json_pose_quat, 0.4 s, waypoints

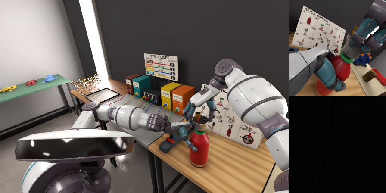R 684 -8 1129, 1 1 -100, -77 64 0, 65, tips 21 12 154, 30 98 155, 5 99 155. L 688 -10 987, 0 -87 -49, -100 0 1, 84, tips 21 -6 153, 30 -109 155, 6 -112 155. Base. Camera 117 -340 1577, 55 72 -43, 76 -65 -11
{"right": {"position": [0.684, -0.008, 1.129], "rotation": [0.009, -0.423, 0.906, 0.002], "gripper": 0.065, "thumb": [0.021, 0.012, 0.154], "index": [0.030, 0.098, 0.155], "middle": [0.005, 0.099, 0.155]}, "left": {"position": [0.688, -0.010, 0.987], "rotation": [0.357, 0.613, -0.609, 0.355], "gripper": 0.084, "thumb": [0.021, -0.006, 0.153], "index": [0.030, -0.109, 0.155], "middle": [0.006, -0.112, 0.155]}, "base": [0.000, 0.000, 0.000]}

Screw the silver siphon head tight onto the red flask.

{"right": {"position": [0.683, -0.007, 1.129], "rotation": [0.008, -0.171, 0.985, 0.014], "gripper": 0.051, "thumb": [0.023, 0.044, 0.149], "index": [0.029, 0.078, 0.152], "middle": [0.006, 0.087, 0.152]}, "left": {"position": [0.688, -0.010, 0.988], "rotation": [0.352, 0.616, -0.608, 0.356], "gripper": 0.070, "thumb": [0.023, -0.037, 0.151], "index": [0.029, -0.089, 0.154], "middle": [0.006, -0.099, 0.153]}}
